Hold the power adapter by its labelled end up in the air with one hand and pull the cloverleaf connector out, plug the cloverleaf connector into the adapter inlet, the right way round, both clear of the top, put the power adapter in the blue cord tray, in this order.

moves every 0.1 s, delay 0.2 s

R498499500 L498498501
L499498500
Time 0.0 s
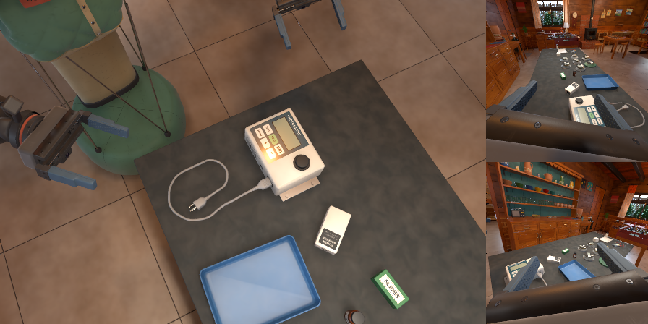C570 R446651305595507471475466409110e274661281 L540667379530525408406523476110e532650555

L500497499499500500500
L502494496497501500500
L503491493495502500500
L505489489493503500500
L506487486492503500500
L508485484491504500500
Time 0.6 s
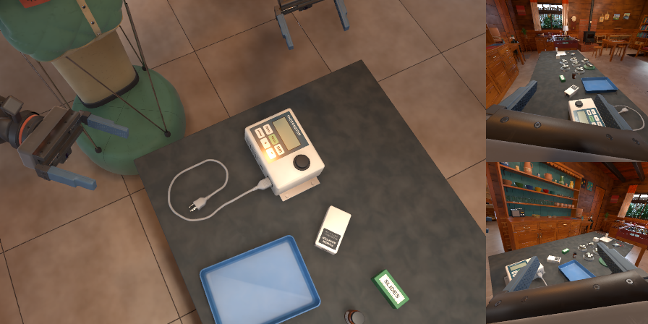C570 R446651305595508471475466409110e274661281 L542664376528521406405522477110e533653554

L508484482490505500500
L508483480489507500500
L507483478488508500500
L507484477489509500500
L505486475489511500500
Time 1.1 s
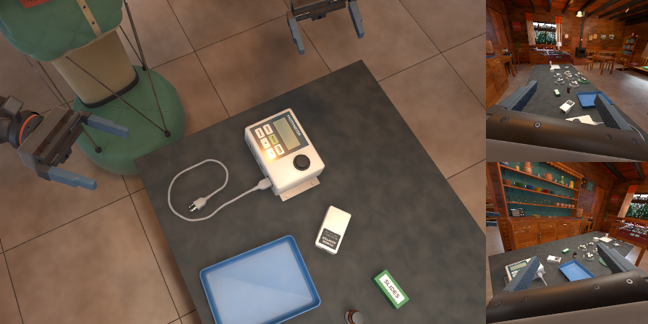C570 R446651305595508471475466409110e274661281 L547657367518504402403517483110e539662546

L504489473490512499500e517527467
L502493471492513499500
L499494468494515498500
L497502466496516498500e516528455
L495508467499515497500e514528455
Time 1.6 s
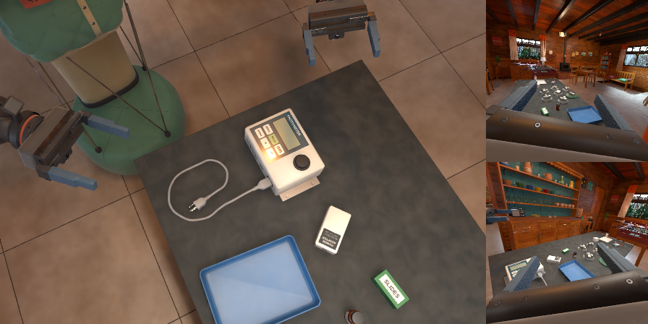C570 R445651305595508471475466409110e274661281 L550652352497487401401516501110e547675530

L494516465502515497500e513526452
L493519464505515496500e512521450
L492524463508515496500e511517447
L491531461512514495500e509518446
L492535461514512494500e508514443
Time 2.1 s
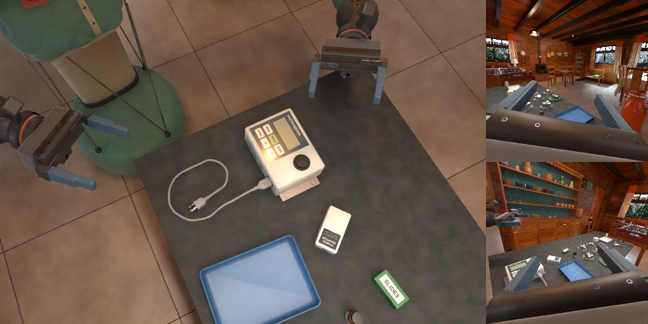C570 R446651305595508471475466409110e274661281 L548660334469491405406521528110e553686508

L494538462517511494500e506511443
L496540464519509494500e504508443
L497542465521507493500e502506442
L500543467522504492500e500505444
L502541470523502492500e498503445
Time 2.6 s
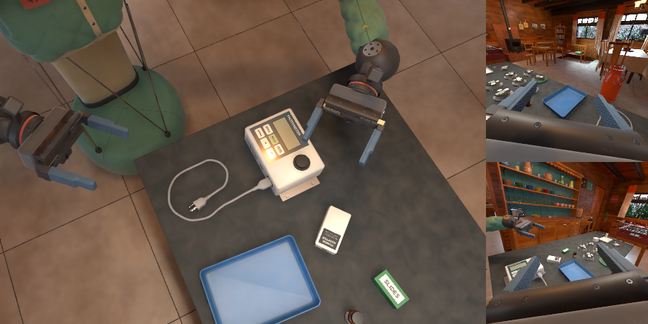C570 R446651305595508471475466409110e274661281 L545680313451521416417518553110e556691481

L505538472523500492500e497499446
L507535475522498491500e496497448
L509531479521497491500e494498452
L509527483521495491500e493497453
L510523485520494491500e492496456
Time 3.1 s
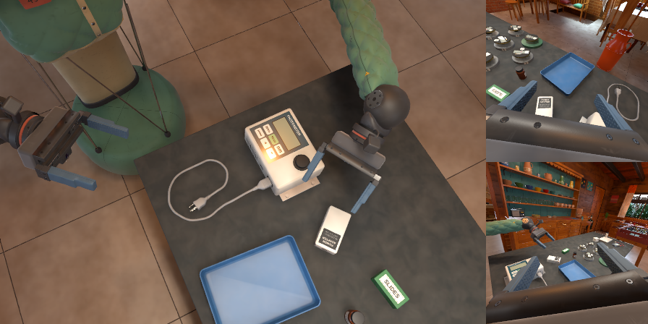C570 R445651305595508471475466409110e274661281 L548702298455559433420506559110e555690457

L511519488517494492500e492495460
L511514490515494492500e491497463
L510511493514493492500e491498467
L508509494512493493500e492496469
L507505495510495494500e492496474
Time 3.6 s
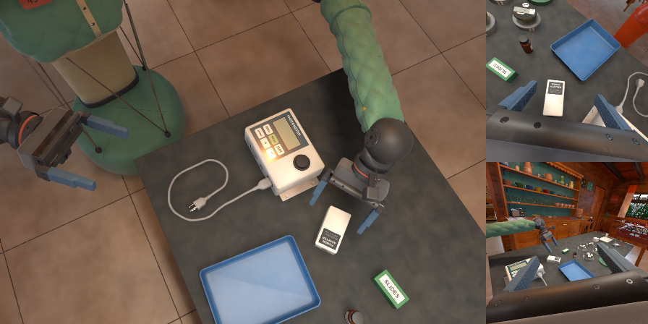C570 R445651305595508471475466409110e274661281 L554713291471583452414499551110e552687440

L506503497507496495500e493498478
R500498502 L504502499505497496500e494500482
L503500500503497498500
hold
hold
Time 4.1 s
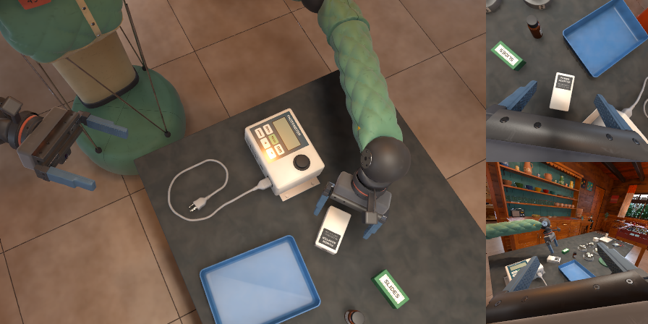C570 R445651305595508471475466409110e274661281 L558716289482591463410500544110e550685434

hold
hold
hold
L499497502
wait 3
L500509501500500500491
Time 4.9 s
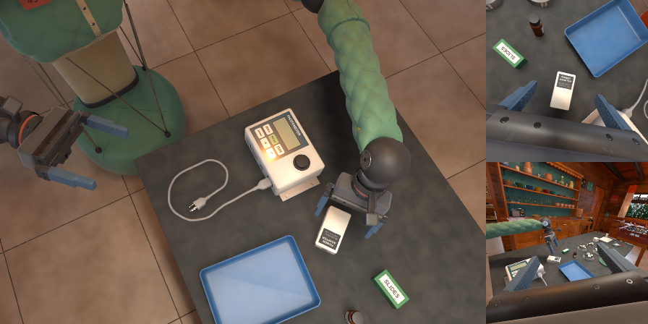C570 R445651305595508471475466409110e274661281 L558716289482591463410500543110e550685434

L500522500500501499483
L499535499
L498539497500500500491
L496538494
L495533491500500500496
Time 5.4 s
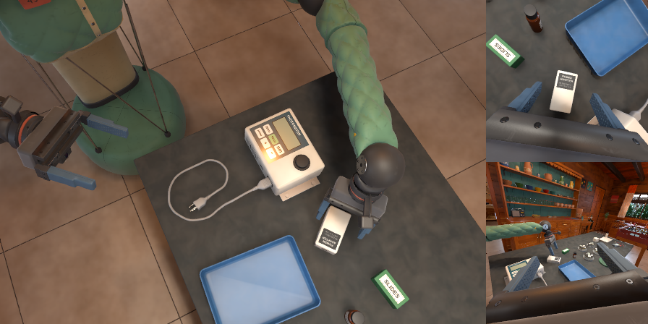C570 R445651305595508471475466409110e274661281 L558727288483591464410500544084e549691433

L495528491
L495523492500500500496
L496517494
L497511496
L499504499
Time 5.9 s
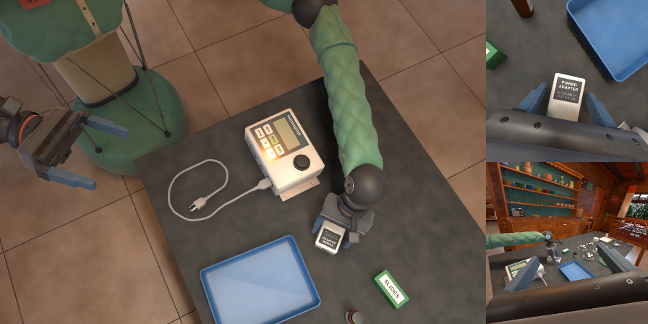C570 R445651305595508471475466409110e274661281 L556743284482592464410499544076e546697429

hold
L500498501499500499460
L499498501499500500460
L499498501500500500460
L500499501500500500490
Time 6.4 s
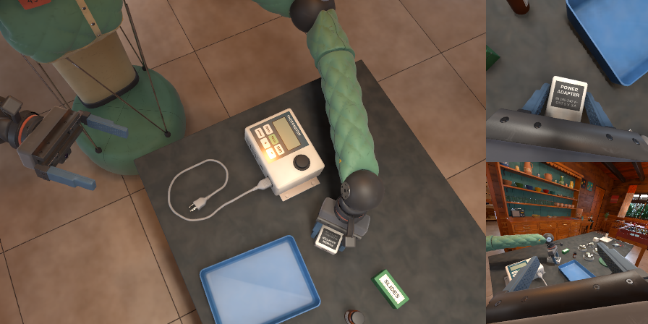C570 R445651305595507471475466409110e274661281 L555745283483591463410501544058e545698429

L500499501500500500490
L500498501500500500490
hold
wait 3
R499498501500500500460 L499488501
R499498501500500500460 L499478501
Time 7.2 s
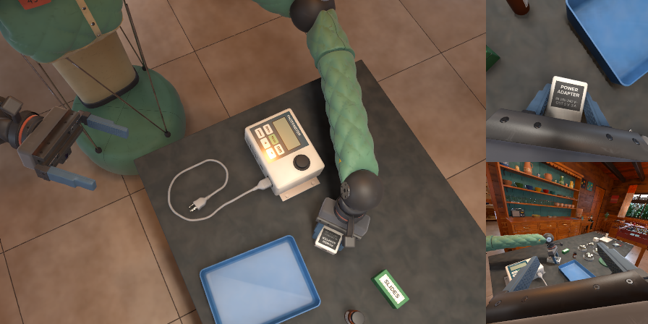C570 R445651305595508471475466409110e274661281 L555745283482591464410500544058e545698429

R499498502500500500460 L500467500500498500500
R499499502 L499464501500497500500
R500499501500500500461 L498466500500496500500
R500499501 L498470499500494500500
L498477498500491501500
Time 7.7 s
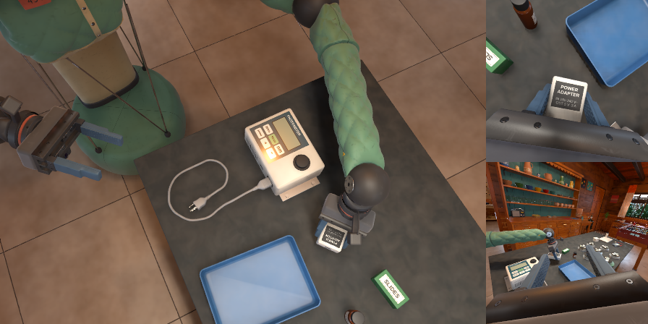C570 R445651305595508471475466409050e274661281 L555731282484591463408500540058e547691429

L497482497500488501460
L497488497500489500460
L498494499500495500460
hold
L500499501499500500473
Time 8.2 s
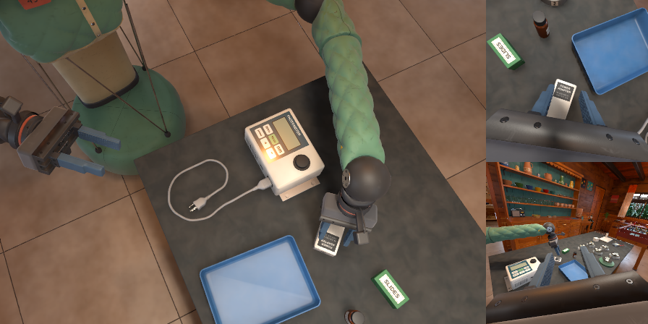C570 R445651305595508471475466409050e274661281 L554723281489591461403499526027e547688428

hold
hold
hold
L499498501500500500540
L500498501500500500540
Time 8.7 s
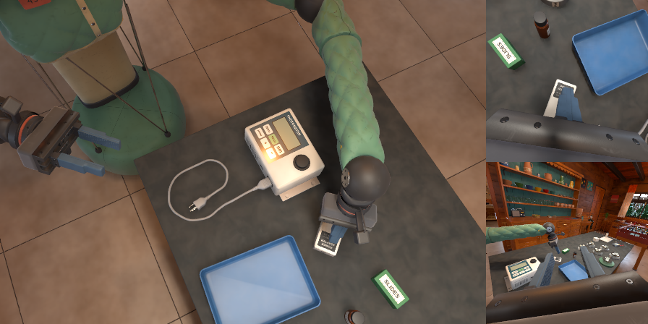C570 R445651305595508471475466409050e274661281 L554723281489591460403500526000e547688428

L500499501500500500540
L500499501500500500540
L499499501500500500540
L499498501500500500534
hold
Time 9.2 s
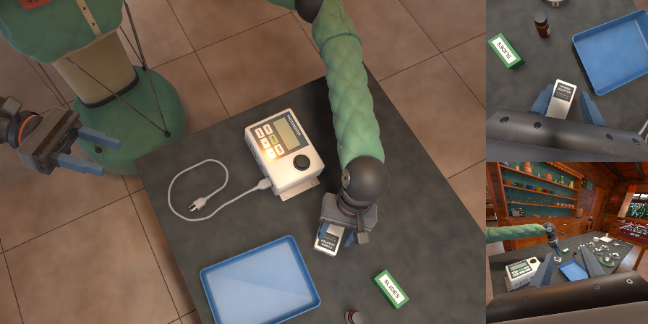C570 R445651305595508471475466409050e274661281 L554724281489591460403499526071e547688428

hold
L501502504500501500500
L503510509500504500500
L506520514500507500500
L507527517500509500500
L506531514500508499500
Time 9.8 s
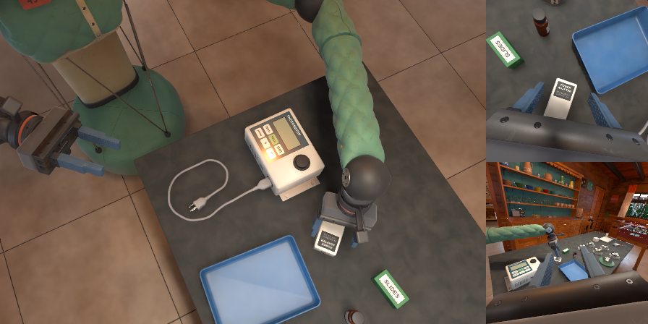C570 R445651305595508471475466409050e274661281 L555727283488591461404499529084e548691431

L502532504500505499500
L497530495500502500496
L495525492
R499499501 L496520493500500500492
L496514495
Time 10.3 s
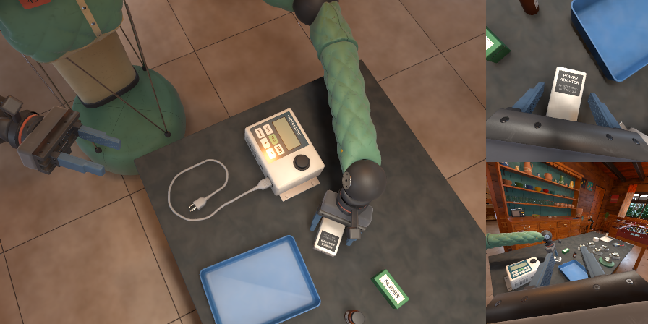C570 R445651305595508471475466409050e274661281 L556743285484591463408500538080e546697431

L497510497
L498511497500500500460
R501500499 L498511498500500500460
L498511498500500500460
L498511498500500500490
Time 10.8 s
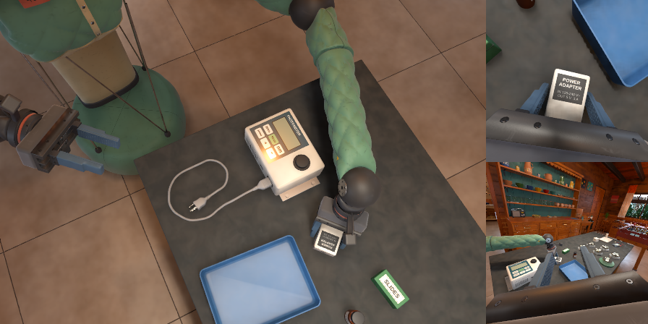C570 R445651305595508471475466409050e274661281 L556746284485591462408500538057e545698430

L498511498500500500490
L498511498500500500490
hold
hold
L498511497
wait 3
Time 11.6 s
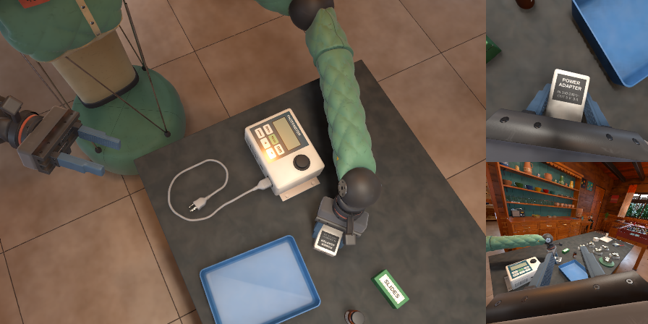C570 R445651305595508471475466409050e275661281 L556746284485591463408500538058e545698429

hold
L497500499
L497489499
L498475499499499500500
R498497503 L498461501499497500500
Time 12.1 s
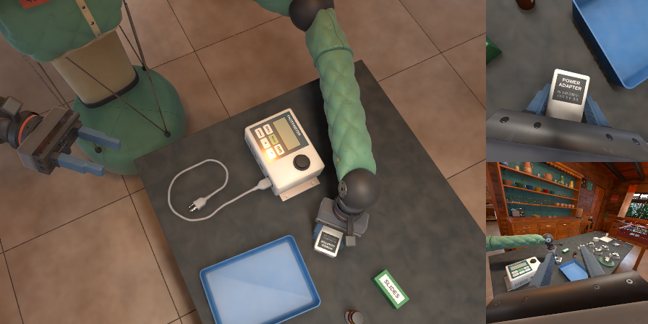C570 R445651305595508471475466409050e275661281 L555746283484591463408500538058e545698429

L498460502500495500500
L497466500500493500500
L498476497500490501500
L498482496500488501500
L496487495500485501500
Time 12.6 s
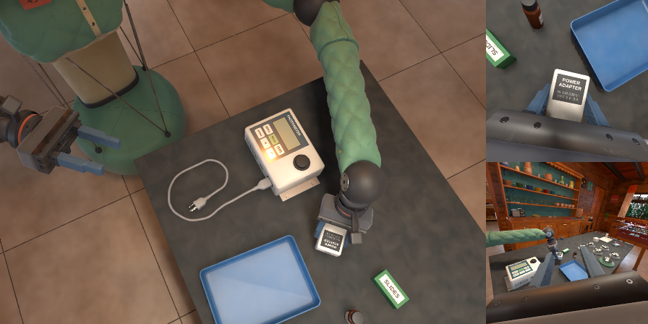C570 R445651305595508471475466409050e274661281 L554730282488591461405500530058e547691429

L495490495499483500500
L495492495499482500500
R500499502 L496493496500481500500
R507508503501498502500 L496494495500481501500
R516519503502495504500 L496494495500481501500
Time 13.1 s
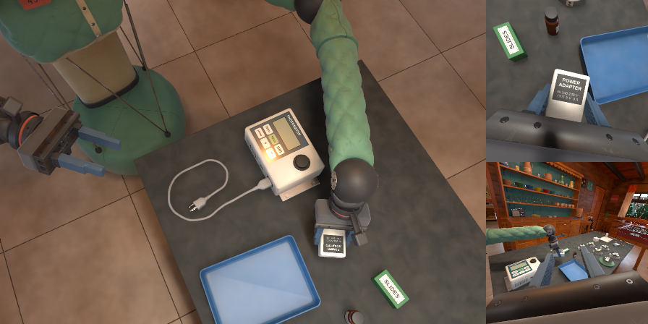C570 R445651305595508471475466409050e274661281 L553726279498591458400499501058e547689428

R525530504503493506500 L496495495500481501500
R530537506504492508500 L496495496499481500500
R532540507504491509500 L495495496499481500500
R532539507504490509500 L495494496500481501500
R531539506504491508500 L495493496500481501500
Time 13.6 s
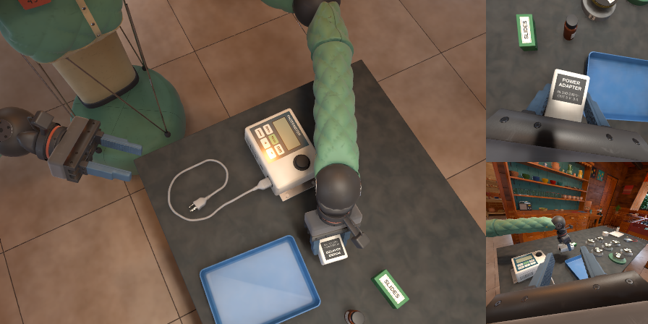C570 R457665306597518482488469406050e285662278 L551724276512591460406497466058e546688424

R531539506505491508500 L496493496500481501500
R531540507505491509500 L496494497500481500500
R531539507504490509500 L495494496499481500500
R531540507504490509500 L495494497499481501500
R531539506504491509500 L495494497500481501500
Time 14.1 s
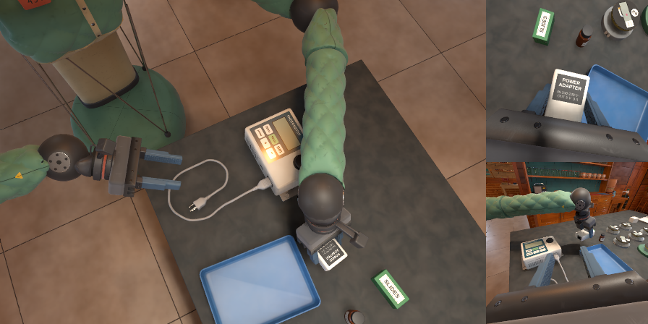C570 R473686309594534500509477403050e303657274 L549722273524591466423496437058e543687418

R530539507504491509500 L495494496500481501500
R529538507504491509500 L494494497500482500500
R527535506504492508500 L495494498500485500500
R524531505503493507500 L497495499500489500500
R523531505503493507500e583431531 L498496500500492500500
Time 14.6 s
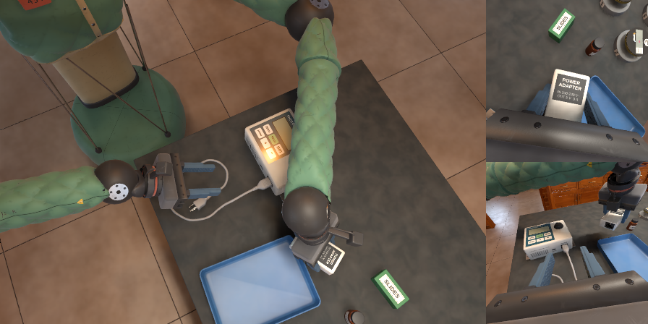C570 R490708312586547519528487405050e329635276 L546720271533591475448495415058e539686410

R524532504503493507500e587446535
R523533505503493508500e582468533
R521530505502493507500e569487526
R515523505502495506500e550501517
R507512502501497503500 L498497500
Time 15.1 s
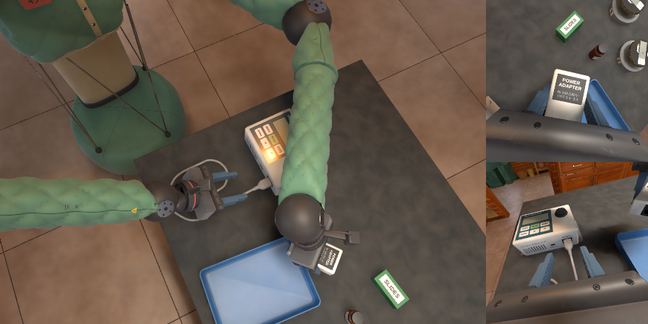C570 R503725314577555533541497409050e364613290 L546720271535591478456495410058e538685408

hold
R498498501 L497496500
hold
hold
hold
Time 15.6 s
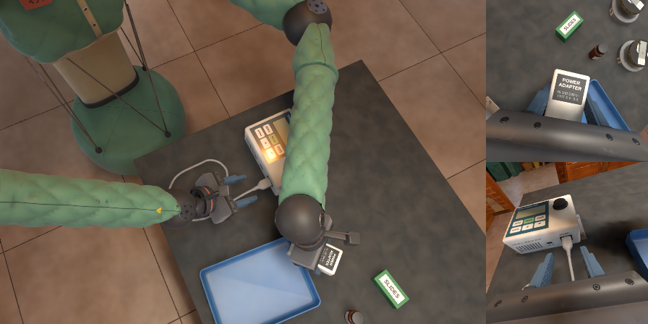C570 R506730314573557537545500411050e370613292 L546719270535591478456495410058e538685408

R498499501 L499498500
R498498501 L498498500
hold
hold
hold
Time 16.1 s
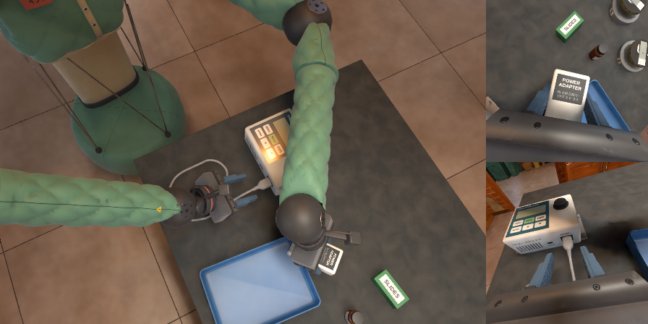C570 R506730315573558537545500411050e369613292 L546720270535591478456495410058e538685408

L506503507
L514509515501499500500
L522516522503499500500
L524519524503500499500
L522523522503500499500
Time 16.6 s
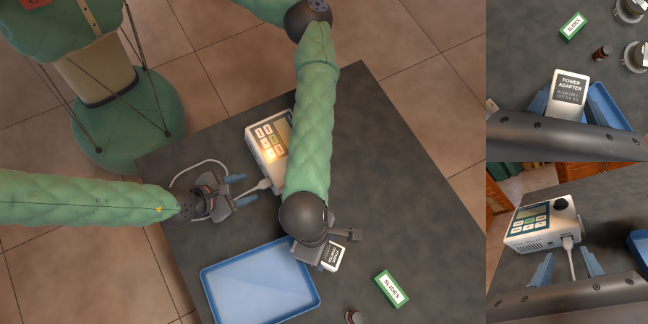C570 R506730315573558537545500411050e369613292 L550723274535591479457496410058e541687413

L517525518
L510526511
L505528507501500499500
R498499500 L501524503
L499518501
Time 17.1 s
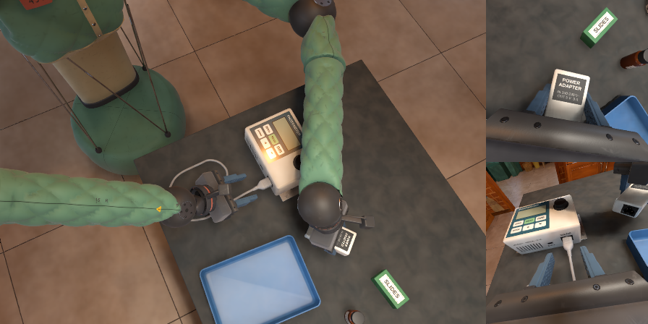C570 R506730315573558537545500411050e369613292 L560737283536592482457499410058e543693420

L499512501
L499507501
hold
R499498501
L498497500
